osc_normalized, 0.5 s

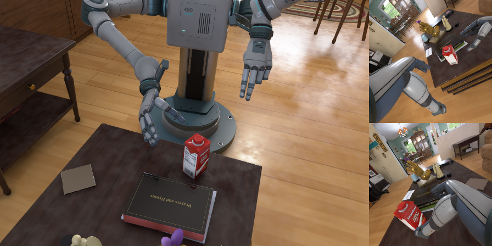R 698 16 122, 39 79 -48, 90 -44 1, 93, tips 15 -10 122, 21 103 119, 4 105 123, -13 105 119, -28 102 98. L 559 214 220, 0 0 -100, -100 0 0, 93, tips 15 10 122, 23 -103 119, 6 -105 123, -9 -32 79, -18 -32 71. Camera 1324 144 683, -76 -10 -64, -19 98 6

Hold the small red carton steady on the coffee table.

[0.047, 0.089, -0.157, 0.062, -0.010, -0.021, -1.00, 0.000, 0.000, 0.000, 0.000, 0.000, 0.000, 0.000, 0.000, 0.000, 0.000, 0.000, 0.000, 0.000, 0.000, 0.000, 0.000, 0.000, 0.000, 0.000, 0.000, 0.000, -1.00, 0.000, 0.000, 0.000, 0.000, 0.000, 0.000, 0.000, 0.000, 0.000, 0.000, 0.000, 0.000, 0.000, 0.000, 0.000]
